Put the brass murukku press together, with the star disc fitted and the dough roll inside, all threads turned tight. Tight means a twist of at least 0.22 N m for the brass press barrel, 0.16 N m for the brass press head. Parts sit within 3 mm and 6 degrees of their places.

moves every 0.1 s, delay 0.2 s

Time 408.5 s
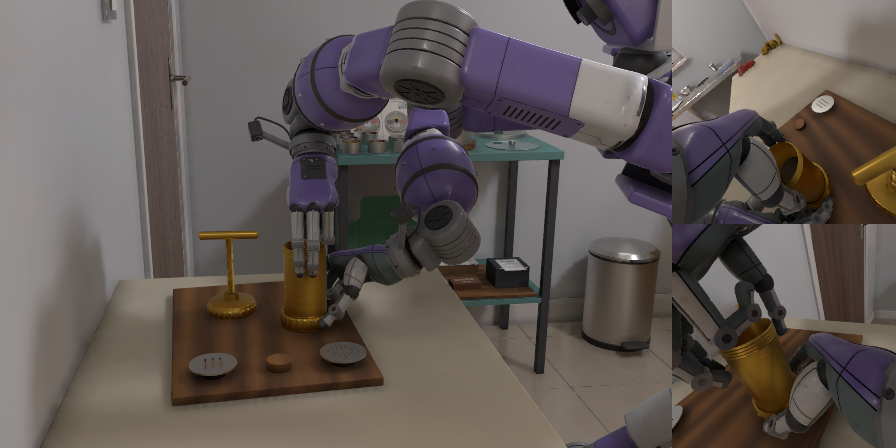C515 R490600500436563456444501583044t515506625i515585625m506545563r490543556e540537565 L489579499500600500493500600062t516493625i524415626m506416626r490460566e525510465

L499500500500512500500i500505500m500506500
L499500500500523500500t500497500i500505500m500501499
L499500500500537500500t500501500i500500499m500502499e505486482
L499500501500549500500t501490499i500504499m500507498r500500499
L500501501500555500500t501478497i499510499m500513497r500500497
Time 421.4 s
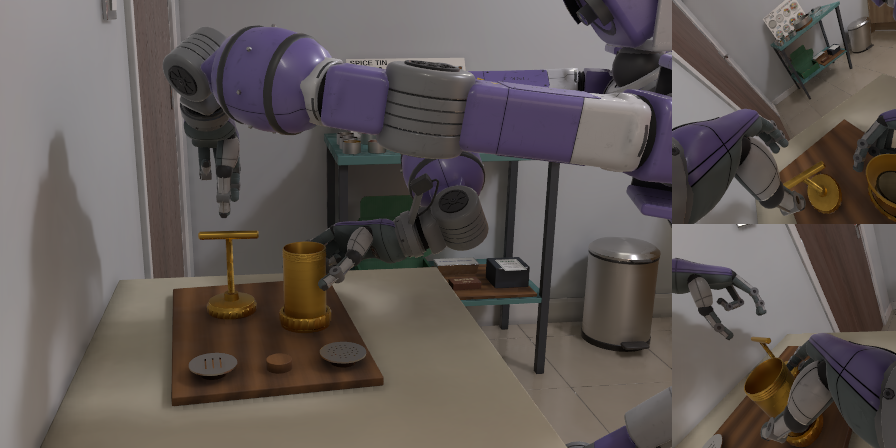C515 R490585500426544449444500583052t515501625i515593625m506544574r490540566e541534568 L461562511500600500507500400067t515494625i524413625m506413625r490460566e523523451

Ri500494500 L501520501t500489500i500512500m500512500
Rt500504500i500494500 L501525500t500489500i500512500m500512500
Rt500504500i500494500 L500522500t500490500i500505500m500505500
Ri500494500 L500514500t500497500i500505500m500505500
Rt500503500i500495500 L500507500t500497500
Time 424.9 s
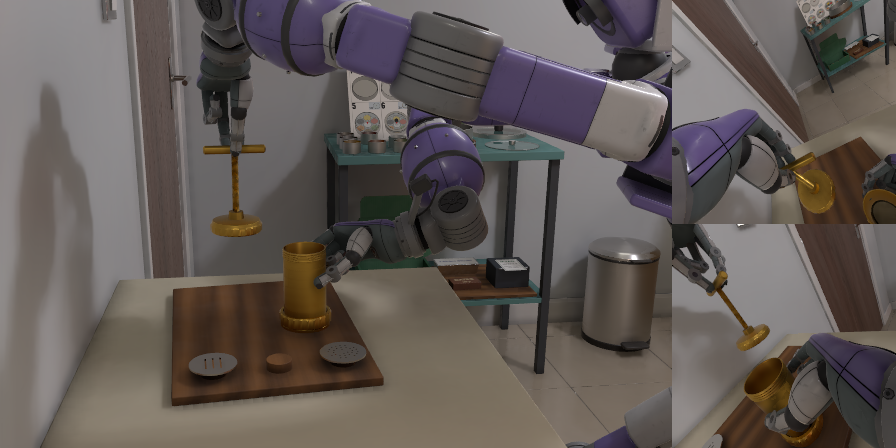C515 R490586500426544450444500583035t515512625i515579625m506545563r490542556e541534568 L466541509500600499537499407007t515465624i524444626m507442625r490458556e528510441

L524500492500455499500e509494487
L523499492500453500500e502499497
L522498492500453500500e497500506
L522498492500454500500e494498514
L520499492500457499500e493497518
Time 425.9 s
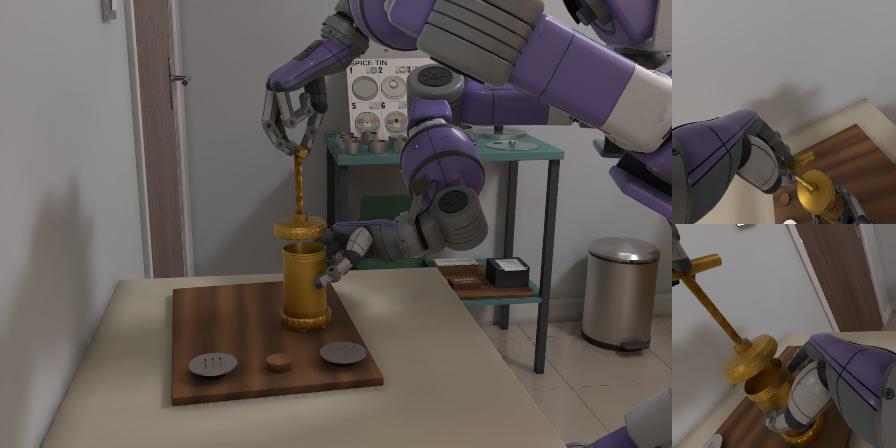C515 R490586500426544449444500583035t515512625i515579625m506545563r490542556e541534568 L487541499499600501593501537007t515465624i523444626m507443625r490457555e533501436

hold
L499499500500500499500
R500502500 L495501499500500497500
R500503500 L490503498501500495500
L490507498501500495500
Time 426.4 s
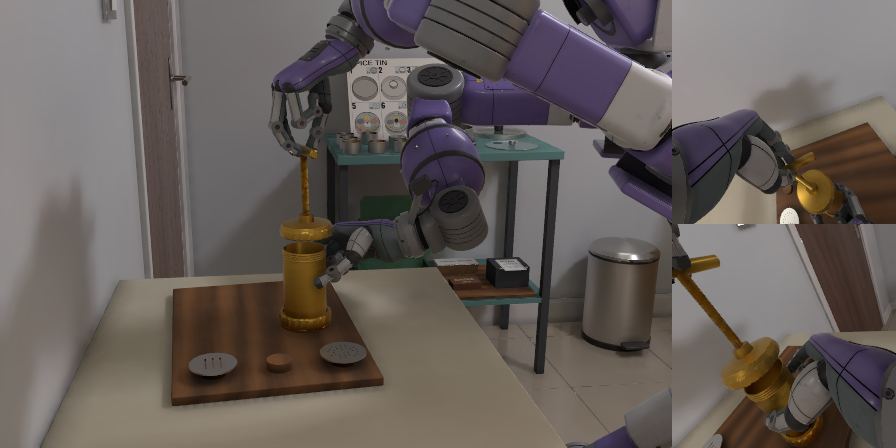C515 R490586500426544449444500583035t515512625i515579625m506545563r490542556e541534568 L488541499500600500590500543007t515465624i523444626m507443625r490457555e533501437

L493509499500500496500
L496509500
L499506500
L501503500501505500500
L503501500502511500500
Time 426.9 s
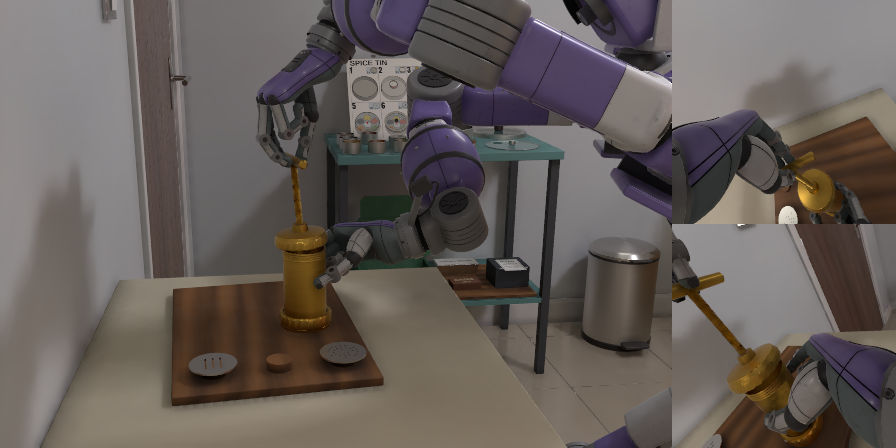C515 R490586500426544449444500583035t516512625i516578625m506545563r490542556e541534568 L485545499507600500590494543007t515465624i523444626m507443625r490457555e531504438

L504500500502514500500
L504500499502515500500t504481493i498512495m499507497
L505500500501515503500
L507500500501514505500e507501484
L508501500501514506500
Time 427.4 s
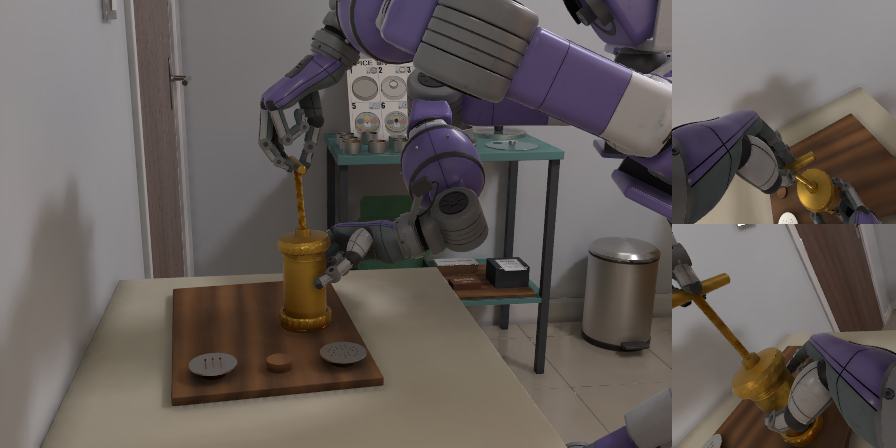C515 R490586500426544449444500583035t516512625i516578625m506545563r490542556e541534568 L486546499507600502597493523007t515465624i523444626m506443625r490457555e532506431

L507501500501517506500
L504502500501532503500
L501501500501547501500e513517469
L500501499501555500500
L500500499501555500500t502482494i498513495
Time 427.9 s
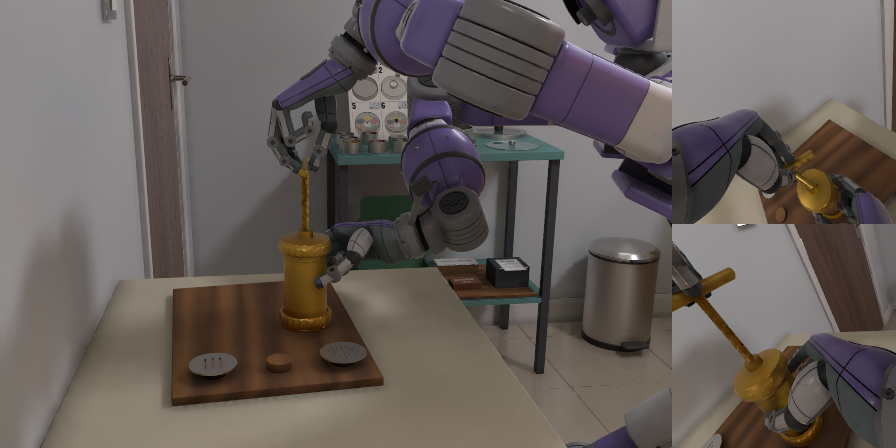C515 R490586500426544449444500583035t516511625i516578625m506545563r490542556e541534568 L489546499499600502599502490007t516465624i523443626m506443625r490457555e536509423

L499500499501546500500
L499500499501535500500
L500500500501520500500
hold
hold
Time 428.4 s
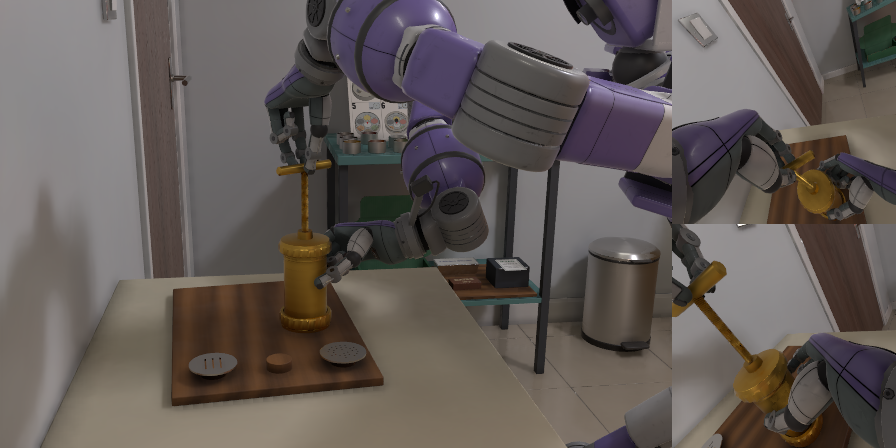C515 R490586500426544449444500583035t516511625i516578625m506545563r490542556e541534568 L489546498501600503555502416007t516465624i524443626m506443625r490457555e538519415

hold
Lt501490497i498507498m500503499
Lt500499500i500501500m500501500
Lt500501500i500499500m500499500
L500501500t500501500i500499500m500499500
Lt500502500i500498500m500498500
Lt500503500i500497500m500498500
Lt500507500i500493500m500493500r500501503
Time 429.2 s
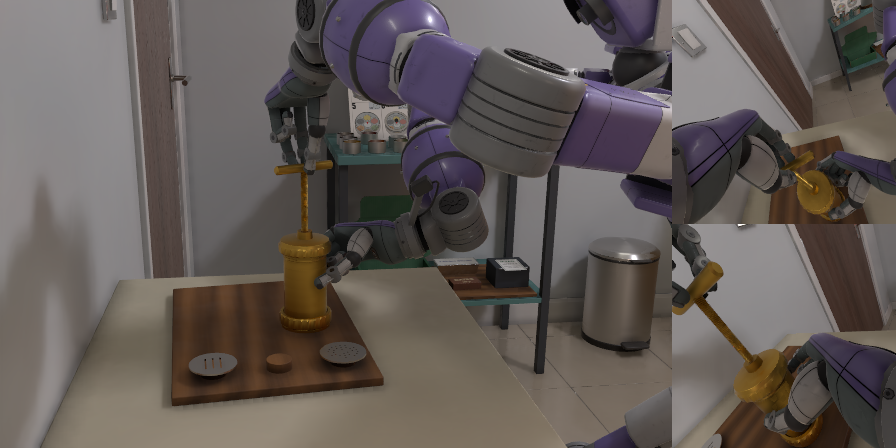C515 R490586500426544449444500583035t516511625i516578625m506545563r490542556e541534568 L489546499501600504552503415011t515466625i524441626m506440625r490457555e538519415

L500500499t500512500i499488499m500489500r500502506
Lt500515500i499485499m500486500r500502508
Lt500517500i500483499m500484500
Lt500518500i500484500m500486500r500500504
Lt500516500i500483500m500484500
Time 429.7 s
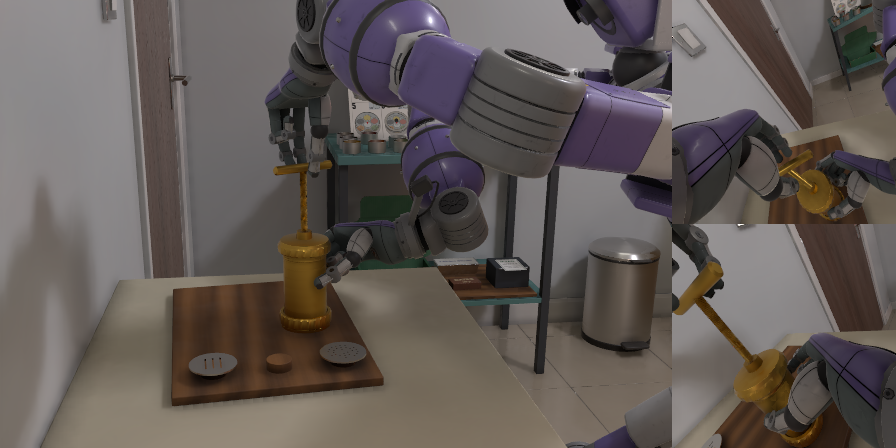C515 R490586500426544449444500583035t516511625i516578625m506545563r490542556e541534568 L489547498501600504552503415040t515481625i523426626m506426625r490459563e538519415

Lt500517500i500482500m500481500r500500502
Lt500517499i500486500m500481500
L498501500499500500500t500499499i500503499m500501499
L491503497499499500500t500495500i500504500m500504500
L484505497498497500500t500495500i500503500m500504500
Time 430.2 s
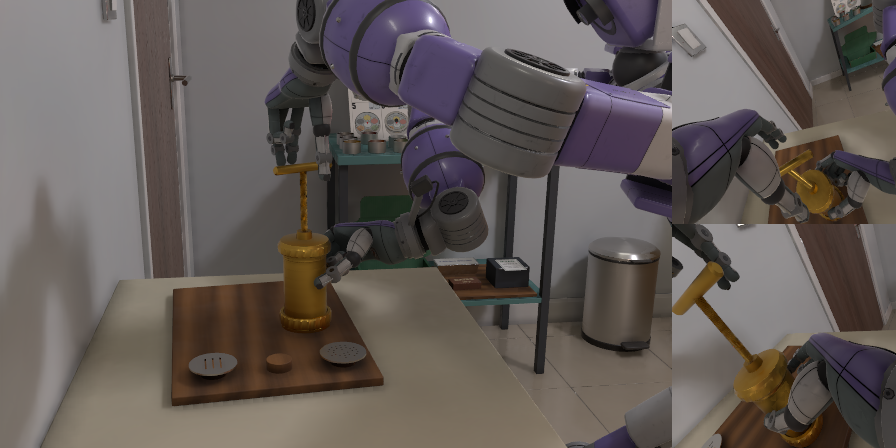C515 R490586500426544449444500583035t516511625i516578625m506545563r490542556e541534568 L489546498501600504552503415092t515507625i524399626m506400626r490459566e538519415

L478504500498496500500t500496500i500503500m500504500e494496510
L475502506498496501500t500496500i500504500
L475501513498495501500
L479502520498494501500t500497500
L485501526499493500500t500501500i500499500
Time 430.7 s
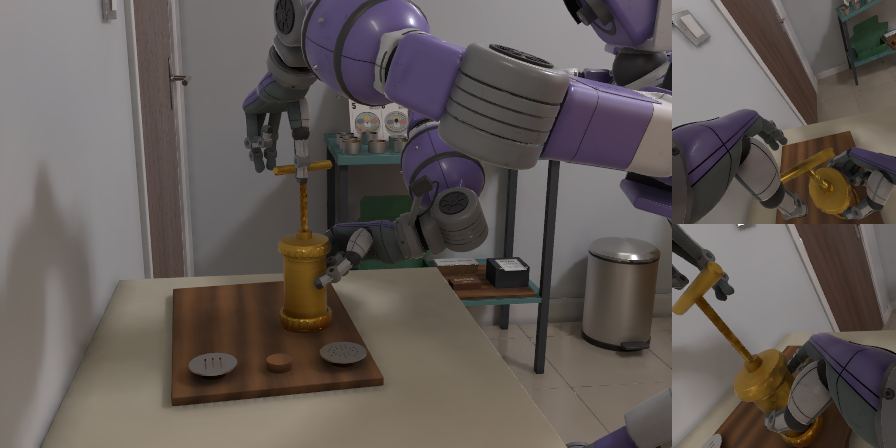C515 R490586500426544449444500583035t516511625i516578625m506545563r490542556e541534568 L480548499501600501556500417076t515499625i524408626m506408625r490459566e535518420

L493500529500492501500t500496500i500500499m500502500
L506500527500492501500t501491501i500503500m500504500r500500498
L517501522501492500500t501485501i500506501m500507500r500500497e500492505
L525501511500492500500t502501500i500499500m500498500r500500501e505490495
L528500498500493500500t502507499i500498500r500500502
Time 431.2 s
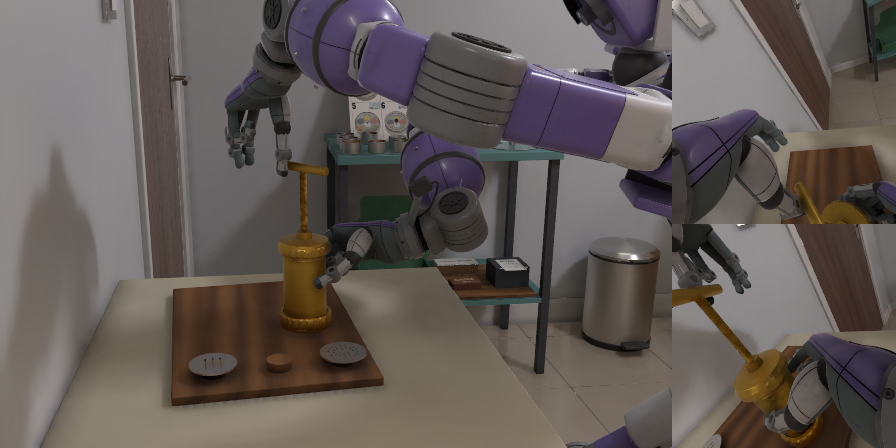C515 R490586500425544450444500583035t516511625i516578625m506545563r490542556e541534568 L475548511500600499566499425072t513497624i524409625m506410625r490459566e529516431

L526500485500493500500t502511499
L518501475500492500500t502508499
Rt499530494m500500499r500501500 L506501469500492500500t501507499
L494500468500492499500
L482500472500493499500
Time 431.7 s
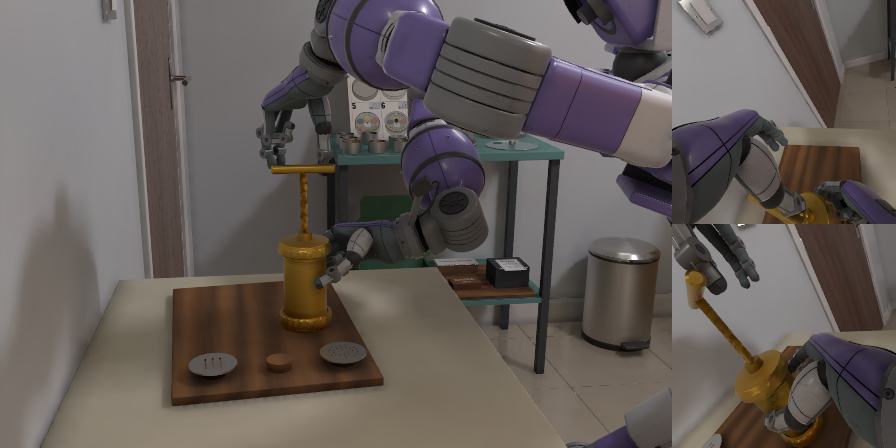C515 R490586500426544449444500583035t516511625i516578625m506545563r490542556e541534568 L487549508500600500576500435073t516497624i524409626m506409625r490459566e534513424

L473501481500493500500t498501500e501499499
L468501494500493500500t497500500
L469500506499492500500t497498501
L475501517499492500500t497497501
L486501524500493501500t498495501
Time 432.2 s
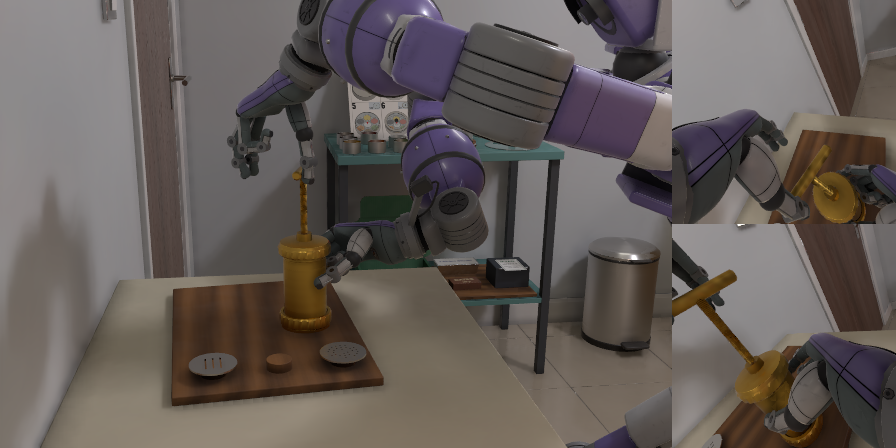C515 R490586500425544450444500583035t516511625i516578625m506545563r490543556e541534568 L478549497500600500584500446079t517503624i524409626m506409625r490459566e536514420

L499501528500493501500t499494501
L511501525500492501500t501494500
L522501517500492500500t503495500
L528501506500492500500t504497500e504492497
L529500492500492500500t504500500e509492486
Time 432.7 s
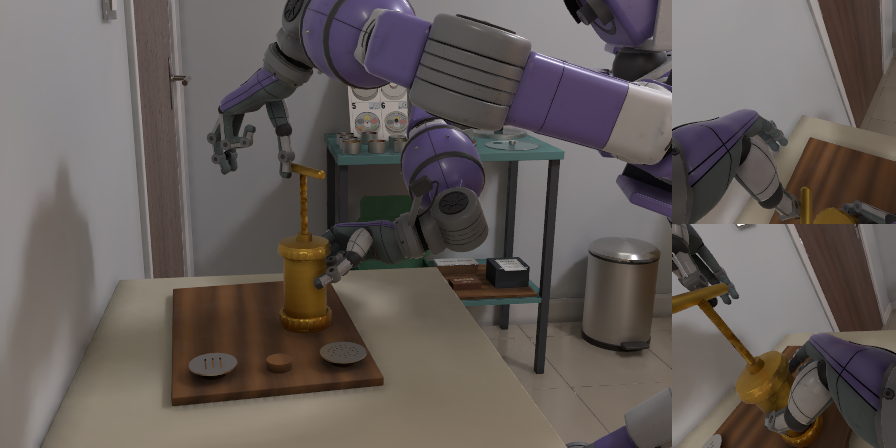C515 R490586500426544449444500583035t516511625i516578625m506545563r490543556e541534568 L474549509500600499592500460073t512497624i524409626m506409625r490459566e530511432

L524500480500492500500t504502500e512495479
L514500471500493500500e513499476
L503501467500493499500t500504500
L490501469500493499500t498504500
L479501475500493500500t497504500
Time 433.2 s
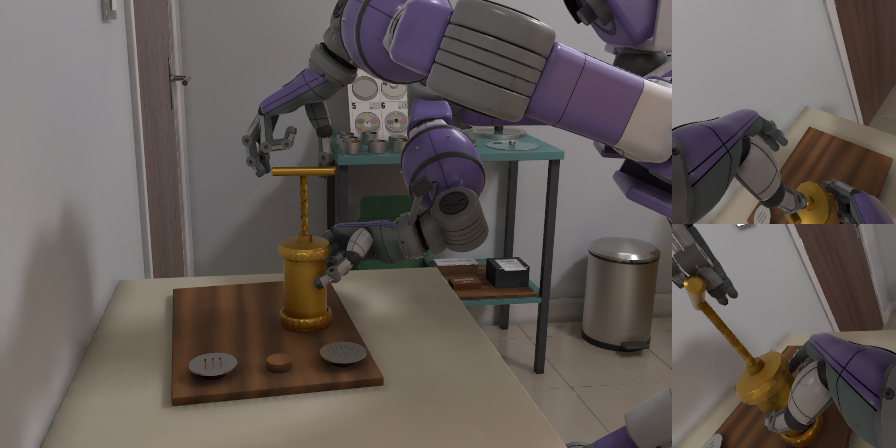C515 R490586500426544449444500583035t516511625i516578625m506545563r490543556e541534568 L485549503500600500596500472070t518494625i524409626m506409625r490459566e535509425

L470501485499492500500
L469500498499492500500t496500500
L472501512500492500500
L481501521500493500500t498497500e487494529
L493501527500493501500e489492529
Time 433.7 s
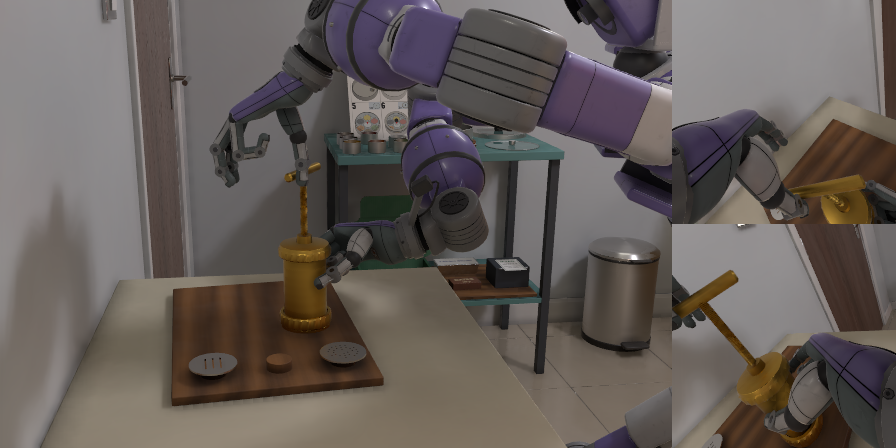C515 R490586500426544449444500583035t516511625i516578625m506545563r490543556e541534568 L475550493500600499599499486077t516501624i524409626m506409625r490459566e535511423

L505500527500493501500t501497500e493492523
L517500522500492501500t503497500
L526501513500492500500
L530501499500492500500t504500500
L529500488500493500500t503502500
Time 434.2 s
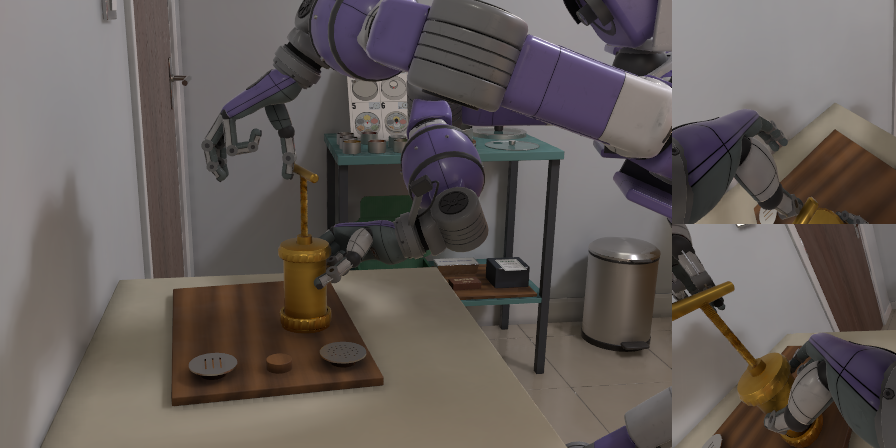C515 R490586500426544449444500583035t516511625i516578625m506545563r490543556e541534568 L473550505500600500600500499072t512496624i524409626m506409625r490459566e530508436

L522500480500493500500t502503500
L512501477500494499500t500504500
L505501478500495499500t499504500e508499485
L500500484t498503500
L499500492499499500500t497502500
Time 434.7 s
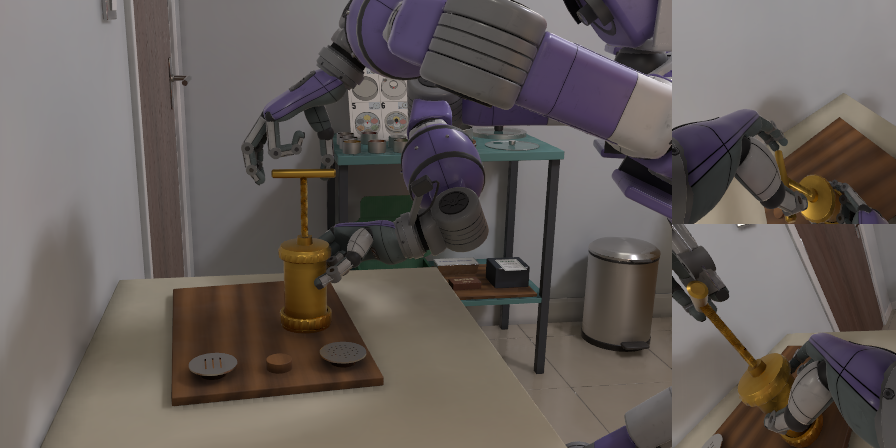C515 R490586500426544449444500583035t516511625i516578625m506545563r490543556e541535568 L486550498500600500599500513073t518497624i524409626m506409625r490459566e534507428

hold
Lt497500500
hold
Lt498500500i500502500m500504500
L501500500t499500500i500508500m500509500
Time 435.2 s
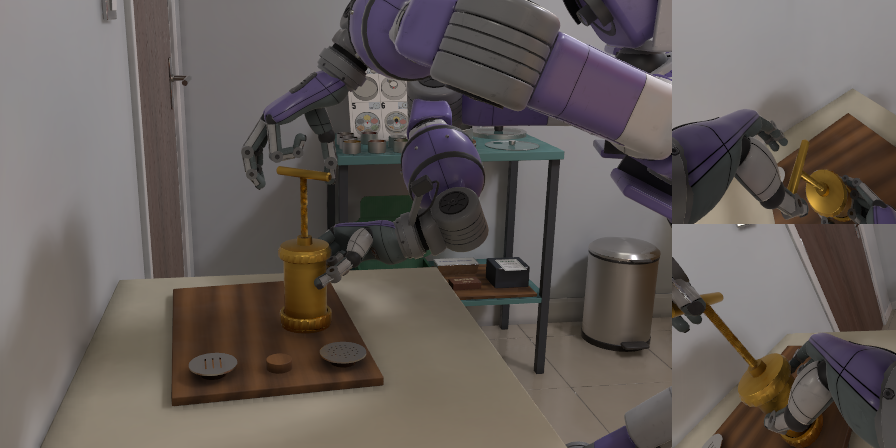C515 R490586500426544449444500583035t516511625i516578625m506545563r490543556e541535568 L485550495500600499599500515076t516500624i524409626m506409625r490459566e535507426

L502500501i500510500m500512500
L503500503i500510500m500505500
L504500504i500504500m500504500
L505500505t500497500i500500499
L505500505t500491500i500502499m500505499r500500498
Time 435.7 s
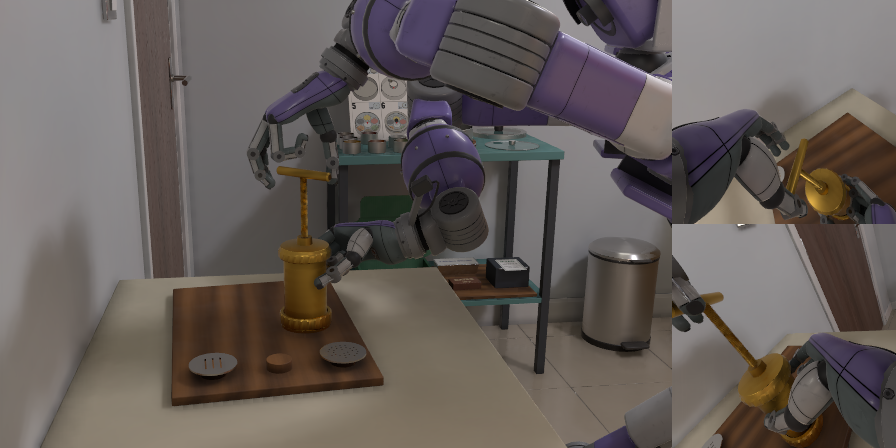C515 R490586500426544449444500583035t516511625i516578625m506545563r490543556e541535568 L486550495500600499599500515066t515500624i524419626m506419625r490459566e535506427

L504500504t500498500i500501500m500501500r500501500
L503500503500502500500t500495500
L501500501500510500500t500495500r500500501
L499500500500520499500t500490500
L498500499501531499500t500494500i500504500m500503499r500499499e509511477
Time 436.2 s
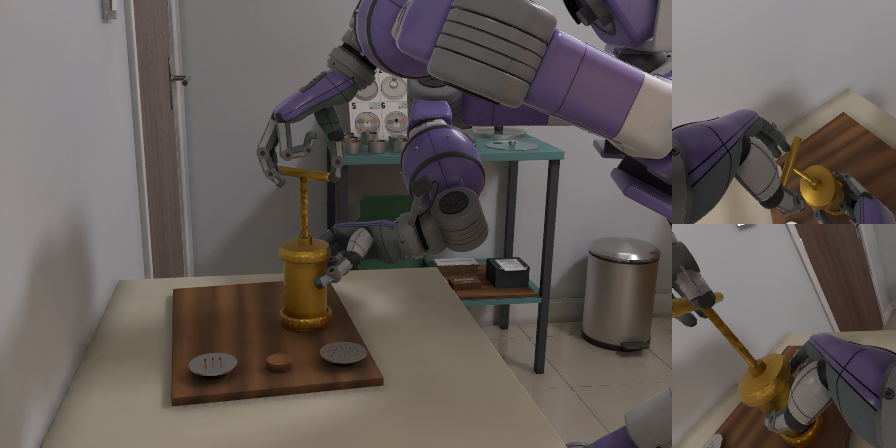C515 R490586500426544449444500583035t516511625i516578625m506545563r490543556e541535568 L489550497500600499599500512057t515493625i524421625m506422625r490460566e535506427

L498501500501539500500t500499500i500501500m500500499r499500500
L498500500501542500500t500498500i500499500m500499500r500501500
L498500501500542500500t499497500r500500501
L498500501500542500500t499498500i500501500m500500501e503512491
L498500501501541500500t500494499i500503499m500503499r500499498
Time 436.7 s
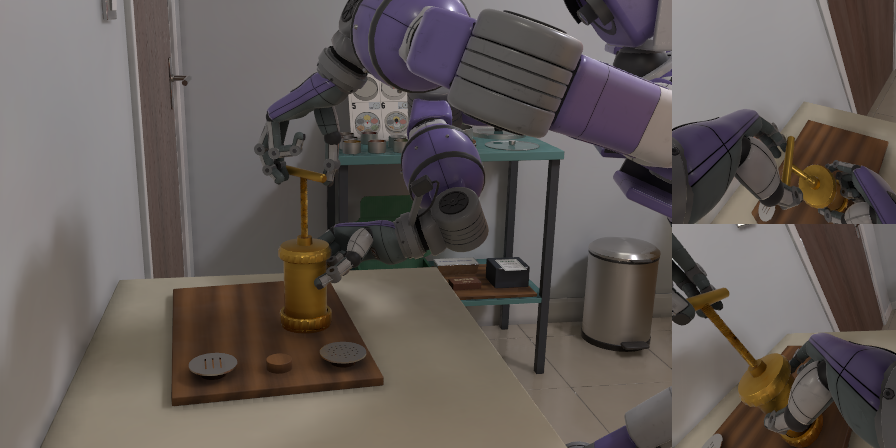C515 R490586500426544449444500583035t516511625i516578625m506545563r490543556e541534568 L488550497500600499588499453050t516487625i524422626m506422625r490460566e538514416

L499500501501534500500t500492499i500504499m500504499r500500497
L499500501500527500500t499494499r500500497
L500500501500520501500t498496499i501503500m500500501r500500497
L500500501500514501500t497497500i501502501r500500497
L500500501500507500500t496498500i501502500m500498500r500499498
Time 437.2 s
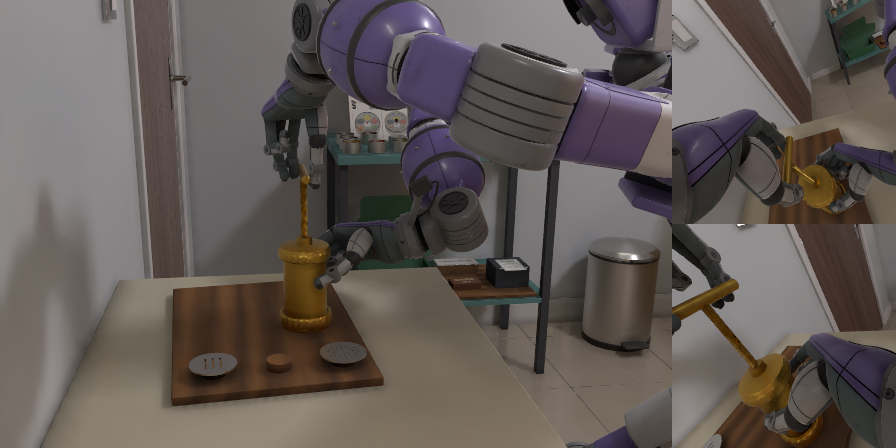C515 R490586500425544450444500583035t516511625i516578625m506545563r490543556e541535568 L487550498500600500545499411046t519485624i522422625m506425624r490459563e537519416

Li501502500
Lt497498500r500500501
Lr500501502
L500500500500503500500
L500500500500507500500t497496500i501502500
L500500500500509500500m500501500
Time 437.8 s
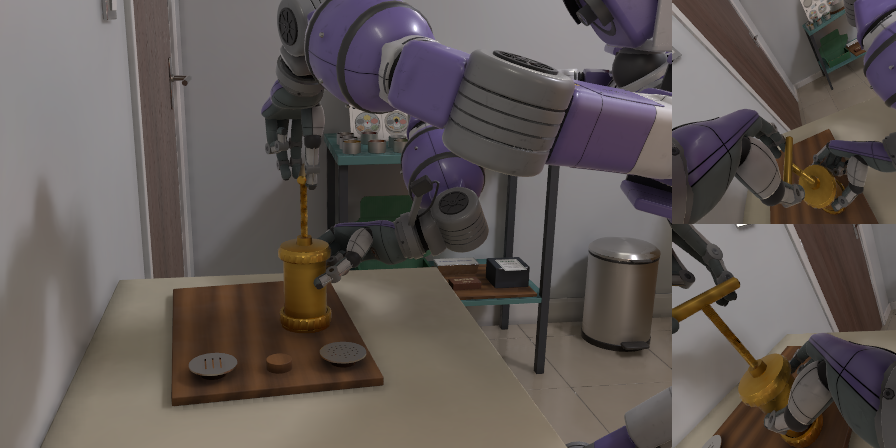C515 R490586500425544450444500583035t516511625i515578625m506545563r490543556e541535568 L487550498500600500538500407049t519486625i522421625m506423625r490459562e536520417

L500500500500507500500r500499499
Lt495496499
L501500500
Lr500500499
L501500500500503500500t494497500
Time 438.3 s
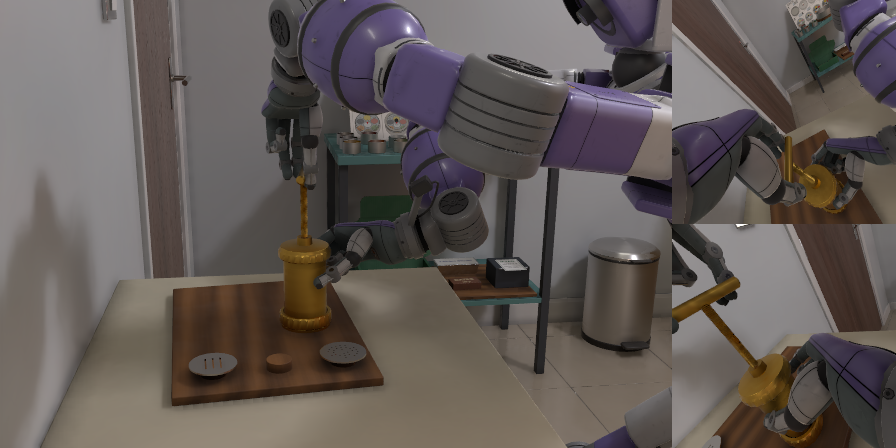C515 R490586500425544450445500583036t516511625i515578625m506545563r490543556e540535568 L487550498500600499530500404048t521485624i522420626m506424625r490459562e536520418

L500500501500507500500m500499501
L500500501500510500500t494498500r500500501e497498505
hold
L501500500500504500500t493496500
Rt497530494i503472493 Lm500501499
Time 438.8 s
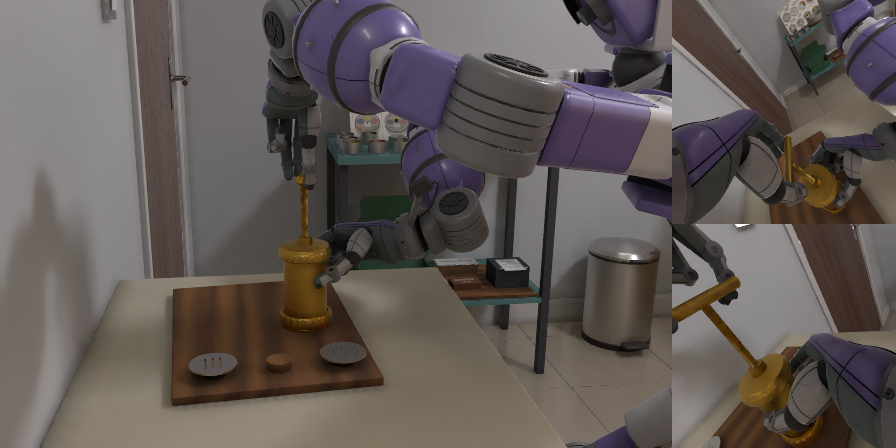C515 R490586500425544451445500584036t517511625i515578625m506545563r490543556e541535568 L487550498500600499522499402049t522486625i521420626m506423626r490459562e535520419

Lt493495499i502504499r500500499
Rt498520497i503481497 L500500500500500500500t493496499
Rt500505500i501495500 L500500500500493500500t493499499i502501500m500497500r500500501
Rt500499500i500501500 L501500499501486500500t493503500i502497500m500494500r500501503
Rt500499500i500501500 L501499499501483500500t494505500i502495500m500493500r500501505
Rt499498500i500501500 L500497499500484500500t496506500i502495500
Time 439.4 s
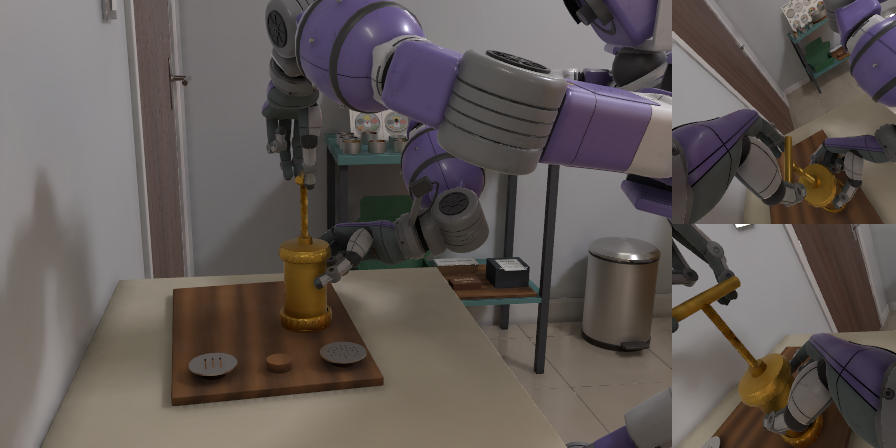C515 R490586500425544450445500583038t517509625i515579625m506545563r490543556e541535568 L487550498500600500532500405050t519486624i522420625m506421625r490459563e536519417

Rt499497500i500501500 L500491500500490500500t498504500
R500500500500500500500t499495499i500506500m500499503r500499502 L503484499t499501500
Rt499491499i500513500m500499507r500498506 L510473497m500499501
R501499501t499488500i500516500m500498507r500497507 L520469494e509485494
R506495504t499488500i500514500m500500506r500498506 L531475490
